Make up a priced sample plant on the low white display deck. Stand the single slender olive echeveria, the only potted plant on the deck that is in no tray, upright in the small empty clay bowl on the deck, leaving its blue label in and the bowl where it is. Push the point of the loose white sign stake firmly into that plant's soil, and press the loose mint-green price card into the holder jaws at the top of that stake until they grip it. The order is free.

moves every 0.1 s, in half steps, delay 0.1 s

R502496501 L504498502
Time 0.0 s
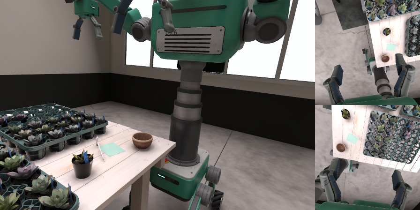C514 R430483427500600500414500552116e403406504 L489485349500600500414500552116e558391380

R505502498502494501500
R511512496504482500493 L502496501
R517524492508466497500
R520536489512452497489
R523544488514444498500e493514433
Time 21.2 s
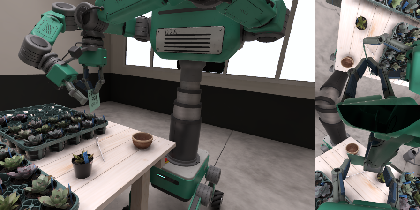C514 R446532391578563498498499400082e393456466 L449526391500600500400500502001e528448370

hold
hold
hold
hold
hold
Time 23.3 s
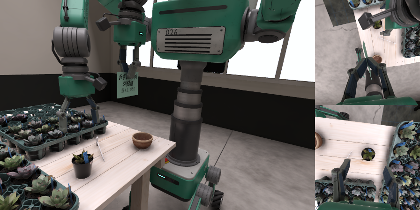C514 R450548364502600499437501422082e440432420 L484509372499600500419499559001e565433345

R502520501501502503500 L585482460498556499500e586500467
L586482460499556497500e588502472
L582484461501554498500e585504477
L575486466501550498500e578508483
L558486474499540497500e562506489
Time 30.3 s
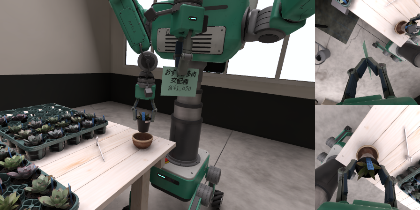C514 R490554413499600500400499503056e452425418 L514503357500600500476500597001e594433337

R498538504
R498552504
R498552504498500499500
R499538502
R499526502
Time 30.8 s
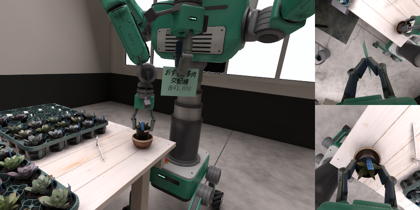C514 R489566414500600500400500504056e450437414 L514503357500600500476500597001e594433337

R500518504
R499510502
R499502502500500500520
hold
hold
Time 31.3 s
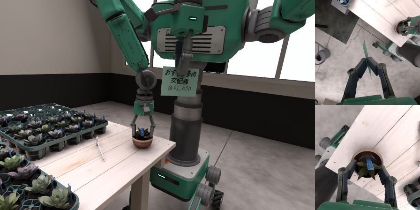C514 R489570414500600500400500504056e450441414 L514503357500600500476500597001e594433337

hold
hold
hold
hold
hold
R501480503
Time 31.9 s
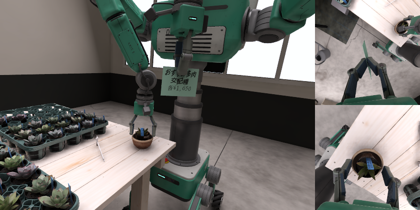C514 R489570414500600500400500504076e450441414 L514503357500600500476500597001e594433337

R499456502500500500496
R496430500500506500500
R491416500501514498478
R483436499503532497500
R472466498505550498460
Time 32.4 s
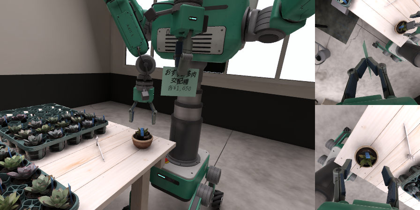C514 R487554413501600501401500517076e448424419 L514503357500600500476500597001e594433337

R467488496505558498500
R465496495505560498460
R467500496506560496464
R469498497506560496500
R468498494504558495500
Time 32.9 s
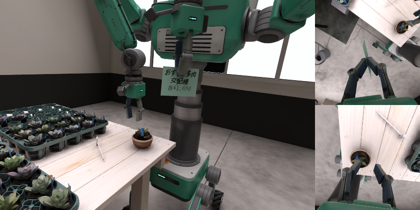C514 R478552411505600505425500567036e438424424 L514503357500600500476500597001e594433337

R468498494504558495500e455508521
R467498496504560495500e457510522
R467498496503560495500e461506522
R468498494500558496500e468502521
R469498495500558496500
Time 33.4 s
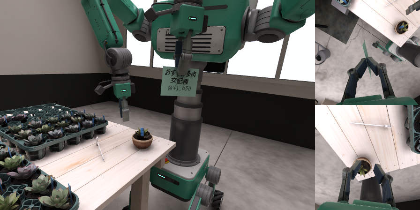C514 R469552409512599503472501596035e429424430 L514503357500600500476500597001e595433337

R469498495501558494500
R468496494501558494500
R468498494501560494500e487494514
R469498495498560495500e511486501
R469498495498558495500e546472481
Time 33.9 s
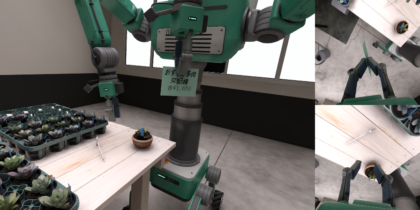C514 R460553407518598494528500596035e427421433 L514503358500600500476500597001e595433337

R469496495498558495500e561474473
R468498492497560497500e541486482
R468500494497560497500e517496492
R468504494495558496500e502506496
R469512495495556496500e494516495
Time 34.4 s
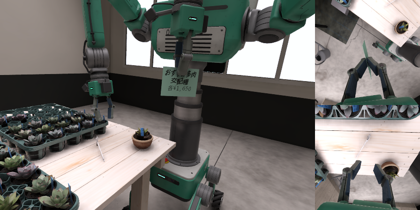C514 R452553405516597482575500566035e437417429 L514503357500600500476500597001e595433337

R478538496496542498500e488542483
R484560497498526499500e485564475
R493556501498512499500e485560480
R499536502e487540490
R501514503e493520497
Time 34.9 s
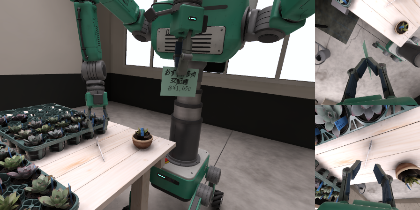C514 R448565404513596477588500548035e434429425 L514503357500600500476500597001e595433337

Re496508500
hold
hold
R500516500500500500493
R500536500502500501491
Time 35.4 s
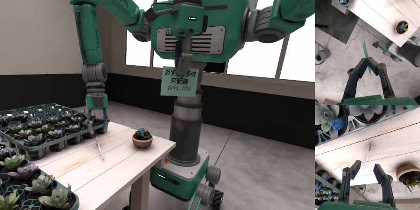C514 R448567404513596477588500548035e433431424 L514503358500600500476500597001e595433337

R499552502
R499556502
R499546502
R499528502
R501512503
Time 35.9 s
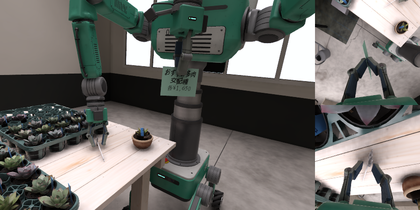C514 R448580404512597478588500548026e433443421 L514503357500600500476500597001e595433337

hold
hold
hold
R500496500500500500474
hold
hold
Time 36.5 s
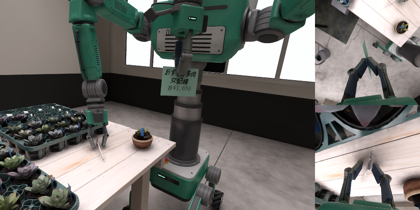C514 R448581404512597478588500548026e433444421 L514503357500600500476500597001e595433337

hold
hold
hold
hold
hold
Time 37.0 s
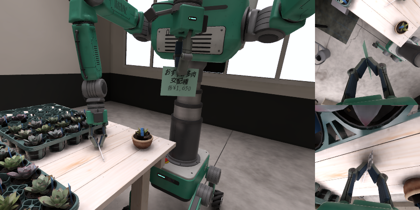C514 R448581404512597478588500548003e433444421 L514503357500600500476500597001e595433337

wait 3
Re474506514
Re461510522
Re461510524
Re466510522
Re468512521
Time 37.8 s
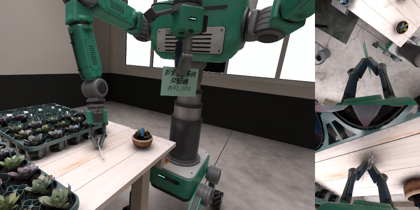C514 R448581404512597478588500548003e425445425 L514503358500600500476500597001e595433337

Re471512520
Re468512523
Re470512522
Re469518525
Re468520527
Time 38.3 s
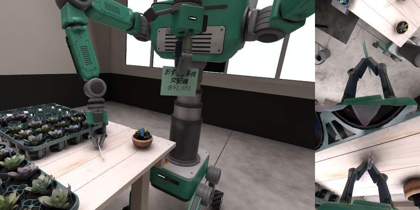C514 R448581404512597478588500548003e417448432 L514503358500600500476500597001e595433337

Re467520529
Re465524532
Re464524536
Re460534543
Re458542549
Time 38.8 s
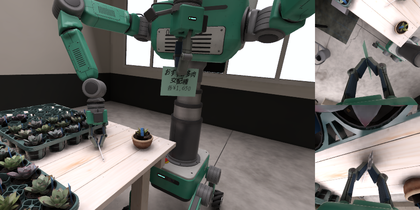C514 R448581404512597478588500548003e406455442 L514503357500600500476500597001e595433337

Re458550558
R501486503e471530544
R501468503e486492522
R501438498e494452508 Le498504499
R502414501e498426508
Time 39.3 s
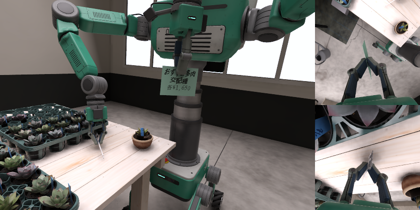C514 R447574404512597478588500548003e399457452 L514503358500600500476500597001e594433337

R502400501501492503500
R504402502505482504500
R505426498510466507500
R504458495515452511500e556426449
R503478495513446515500
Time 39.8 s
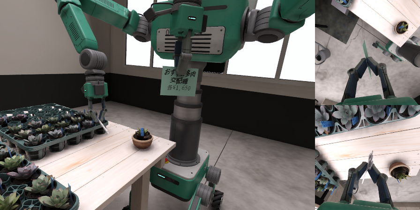C514 R448553403512598486574501567003e407432448 L514503358500600500476500597001e595433337

R503486497512444517500
R505488498510442516500
R503488497510442518500
R502488496507444519500
R503486495504444520500
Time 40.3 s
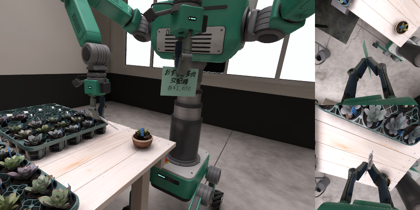C514 R448551402499600499529501596003e415427440 L514503358500600500476500597001e595433337

R504486495504442520500
R504488495502442521500
R503488495498444519500
R503486495495444520500
R502486496495444520500
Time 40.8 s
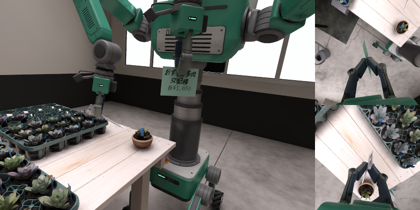C514 R449548400482598494476502597003e425422434 L514503357500600500476500597001e595433337

R503486495493444519500
R503486495490444517500
R504488495488444517500
R504488495487444514500
R503486495487444514500e484502510
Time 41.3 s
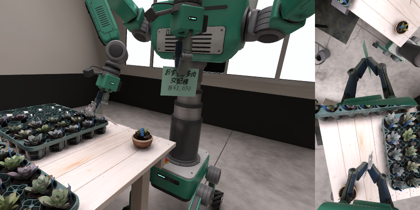C514 R450545398475593473429501571003e430418432 L514503357500600500476500597001e595433337

R503486493483444512500
R505488494482444510500
R505486494481444507500
R505486494481444507500
R505486494480444504500
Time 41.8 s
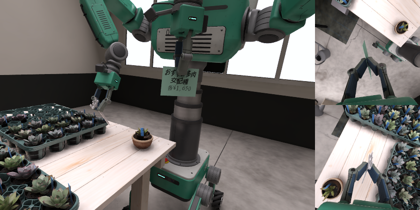C514 R451542396488585449403501525003e421420438 L514503357500600500476500597001e595433337

R505486494479442502500
R506486496480442500500
R506486496479444497500e427534572
R507486494480444495500e425544582
R507486494481442493500
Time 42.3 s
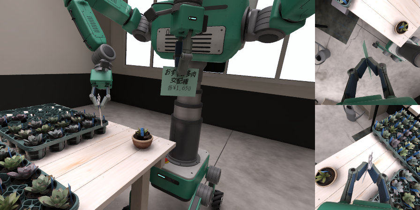C514 R453539394520574435404501472003e404427456 L514503357500600500476500597001e595433337

R509486495480442491500 L491496509500502500500
R511484496481442489500 L475494517500504500500
R508486497483442488500 L448490531500506500500e441498508
R502486496486444487500e460642596 L425488545500508500500e416500514
R496486498487444485500e484622559 L411486554500510500500e401500523
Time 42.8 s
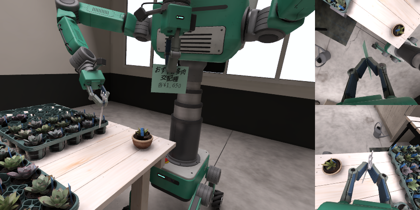C514 R455536393559561447433501426003e388454482 L503502364500600500480500598001e583432339

R503482497489444482500e500594513 L411486556502512501500e401502529
R508482497489444482500 L411486556501512503500e405504534
R511482496491444481500 L411486554501512503500e407504539
R512482497493446481500 L413486555501512503500e409506544
R510486498497448483500 L414486553499512502500e410508551
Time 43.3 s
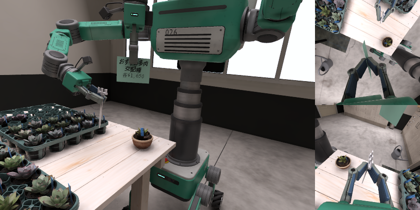C514 R455532392588544481479500402003e390472477 L478499379501600501491499600001e557432349

R508490502497460488500 L418490550499510502500e416512554
R506490501497474492500 L424494546501508503500e425514554
R505492503500486496500 L438504540501506503500e436520548
R504494502501494498500 L453518531499504502500e449524540
L465522524e462524531
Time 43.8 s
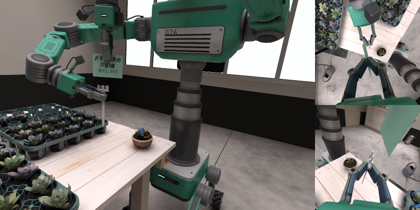C514 R456531392593537501502500400003e393475468 L458500391501600501498499600001e538436362

L475518517
L487510509
hold
L502498501
hold
hold
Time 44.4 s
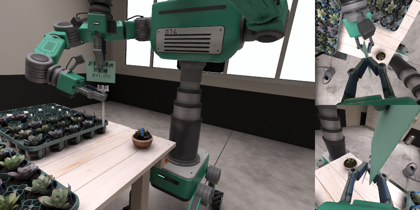C514 R456531392593537501502500400003e394475468 L454503393500600501498499600001e534438366

hold
L504496500
R504498500 L507496499
hold
R504498500
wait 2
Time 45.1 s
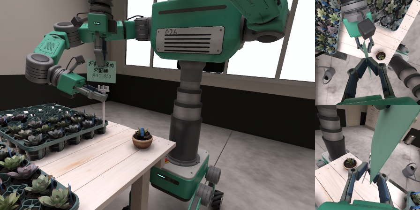C514 R456531392593537501502500400003e394475467 L454503393500600501498499600001e535438365

L503506499
L501516498
L501516498
L503508499
L504504500
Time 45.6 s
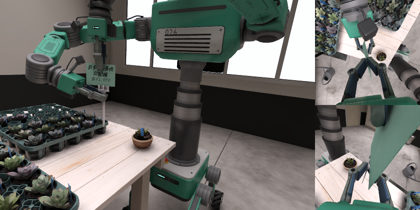C514 R456531392593537501502500400003e394475467 L454506392500600501499499600001e534440365

L504506502
hold
hold
hold
L504496500
L506490501
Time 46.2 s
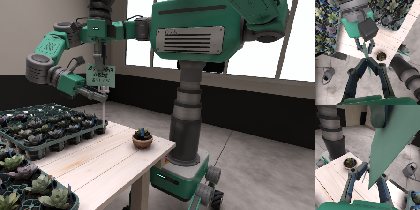C514 R456532392593538501502500400003e394475467 L454506392500600501498499600001e534439365

hold
hold
L503498499
L502498496
R502498501 L503496495
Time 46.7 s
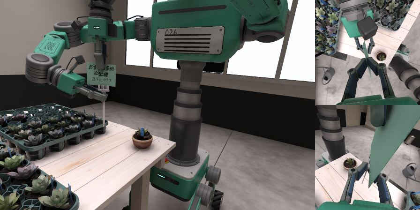C514 R456531392593537501502500400003e394475467 L454506392500600501499499600001e535439365

hold
hold
L504498500
L504500502
L504502502
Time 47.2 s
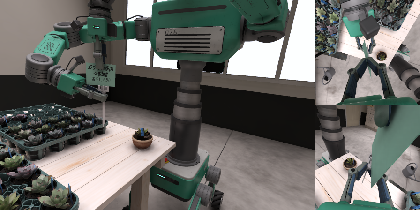C514 R456531392593537501502500400003e394475467 L455506391500600501498499600001e535439365

L503504503
hold
hold
L502498501
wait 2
L504502502
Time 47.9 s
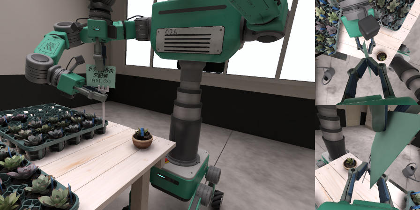C514 R456531392593537501502500400003e394475467 L454507392500600501498499600001e535439365

L504506502
L504508502e496520498
L502508501e496518500
L502508501
L502506501
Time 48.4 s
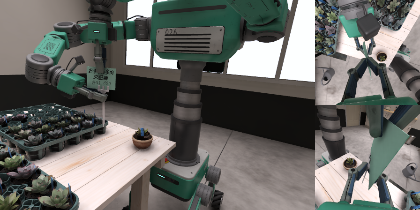C514 R456531392593537501502500400003e394475467 L454509392500600501498499600001e534441365

hold
hold
hold
L504498502
L502496501
L502496501
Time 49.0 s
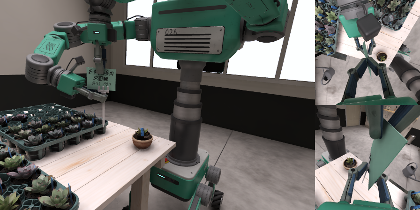C514 R456531392593537501502500400003e394475467 L455509392501600501498499600001e534441365

L502498501501500503523
hold
hold
hold
hold
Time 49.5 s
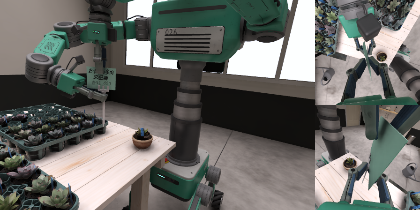C514 R456531392593537501502500400003e394475467 L454509392500600501498499600029e535441364

L504496502500500500500
hold
hold
hold
L502480501
L505460498
